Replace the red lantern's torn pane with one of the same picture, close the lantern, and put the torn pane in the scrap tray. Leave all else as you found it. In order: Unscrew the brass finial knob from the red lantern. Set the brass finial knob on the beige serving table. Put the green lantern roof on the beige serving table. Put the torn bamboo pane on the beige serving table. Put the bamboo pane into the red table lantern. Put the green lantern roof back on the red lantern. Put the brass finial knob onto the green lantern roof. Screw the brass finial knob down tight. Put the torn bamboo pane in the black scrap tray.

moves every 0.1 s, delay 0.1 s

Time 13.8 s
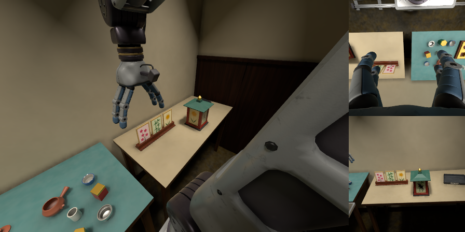C533 R475550332500600500438500422126t518426647i518574647m482574647r482426647e533478258 E449532

hold
B500498499
B500492497
B500483493
B500473489
B500464486
B500456483
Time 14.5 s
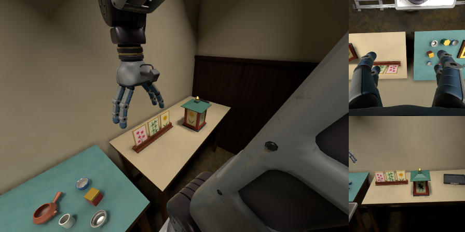C533 R475550332500600500438500422126t518426647i518574647m482574647r482426647e535478260 E449532

B501449480
B502443477
B503437475
B505432473
B506429472
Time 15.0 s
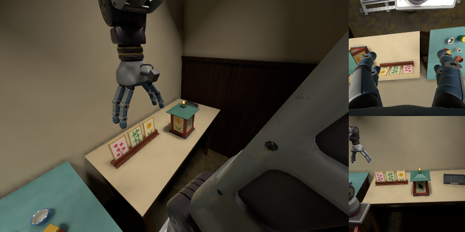C533 R475550332500600500438500422126t518426647i518574647m482574647r482426647e535478261 E449532

B507426471
B509425470
B511425469
B513426470
B514428471
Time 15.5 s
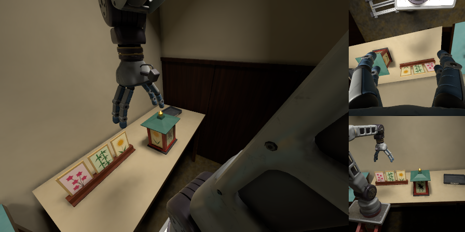C533 R475550332500600500438500422126t518426647i518574647m482574647r482426647e535478262 E449532

B514432473
B514437474
B515442476
B515448478
B513455481
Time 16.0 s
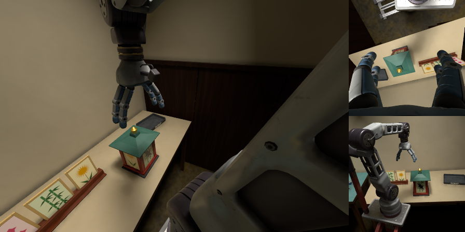C533 R475550332500600500438500422126t518426647i518574647m482574647r482426647e534478261 E449532

B511463485
B509471488
B507479491
B504488495
hold
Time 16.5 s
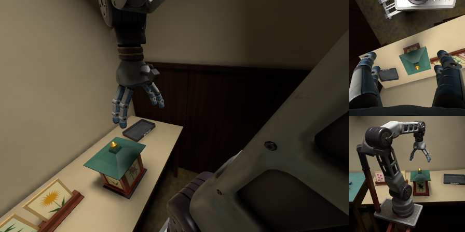C533 R475550332500600500438500422126t518426647i518574647m482574647r482426647e533478258 E449532

hold
hold
hold
hold
E505501
E526507
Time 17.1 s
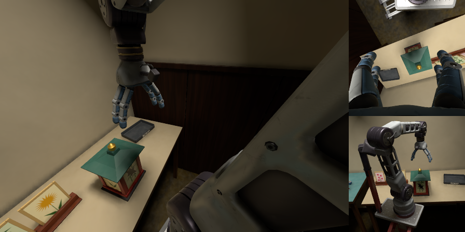C533 R476550332500600500438500422126t518426647i518574647m482574647r482426647e533478258 E449532

E558515
E592525
E617531
E625533
E614530
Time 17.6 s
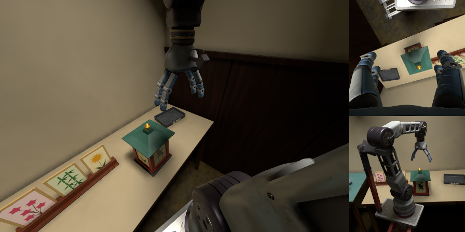C539 R521548334500600500411500455126t518426647i518574647m482574647r482426647e543476243 E474539

E585523
hold
hold
hold
hold
